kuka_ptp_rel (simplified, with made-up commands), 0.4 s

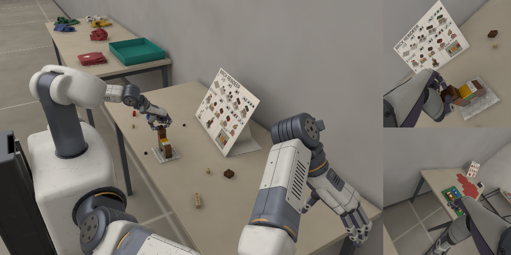R joints 134 65 -109 103 -106 111 -90, 496 -440 328, 1 0 -100, 42 -91 0, 96, tips 15 -12 123, 21 106 124, 4 106 125, -13 107 122, -28 104 102. L joints 52 98 -58 124 72 -47 30, 451 410 114, 4 0 -100, -99 10 -4, 8, tips 18 -31 105, 18 -63 107, 7 -45 62, -10 -43 56, -22 -42 51. Torso joints 596. Base. Camera 25 -700 853, 39 75 -53, 88 -48 -2

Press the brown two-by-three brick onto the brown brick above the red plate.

R: PTP_REL {A1 0.22, A2 0.52, A3 0.04, A4 0.36, A5 -0.08, A6 0.07, A7 -0.14}
L: PTP_REL {A1 0.97, A2 1.02, A3 1.61, A4 0.77, A5 2.34, A6 -0.93, A7 -1.88}
L: GRIP(0.0)
